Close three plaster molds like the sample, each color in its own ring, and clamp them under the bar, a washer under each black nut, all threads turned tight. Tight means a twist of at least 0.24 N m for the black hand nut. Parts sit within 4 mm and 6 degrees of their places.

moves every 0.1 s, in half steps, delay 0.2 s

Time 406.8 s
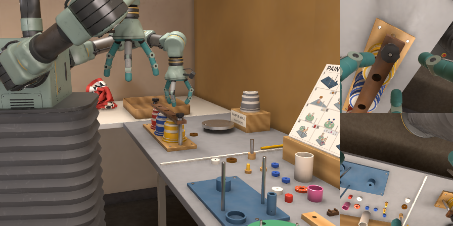C512 R472523506500600500497500600142t500418647i571541647m429541647e464483439 L505564617501600500471500404068t500542646i536479646m464479646e455499665

L388464486
L407476487
L432488491
L454492493
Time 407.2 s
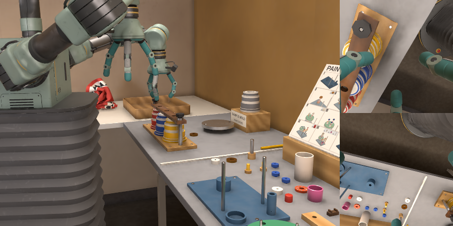C512 R472523506500600500497500600142t500418647i571541647m429541647e464483439 L488557614501600500471500404069t500543646i537479646m463478646e447496671

L472496497
hold
hold
hold
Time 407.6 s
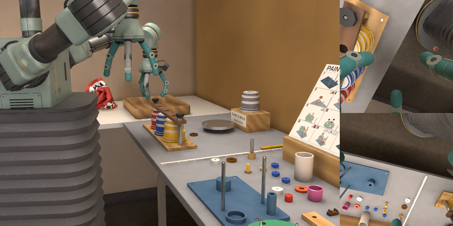C512 R472523506500600500497500600142t500418647i571541647m429541647e464483439 L481556614501600500471500404069t500543646i537479646m463478646e444496674

hold
hold
hold
L497498496
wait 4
